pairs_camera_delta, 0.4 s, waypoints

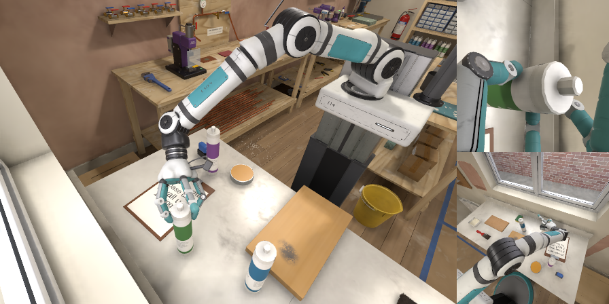R -125 167 595, 12 97 -23, -98 8 -19, 46, tips 0 -32 146, 111 -36 131, 18 25 146, -18 24 147, -108 -35 133. Camera 708, 7 -74 -67

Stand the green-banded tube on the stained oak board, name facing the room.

position x=+1 y=-8 z=-7 grip=-17 thumb thumb_x=+0 thumb_y=+26 thumb_z=-13 index index_x=-9 index_y=+3 index_z=+8 middle middle_x=-12 middle_y=-18 middle_z=-10 ring ring_x=+13 ring_y=-18 ring_z=-11 little little_x=+7 little_y=+2 little_z=+6
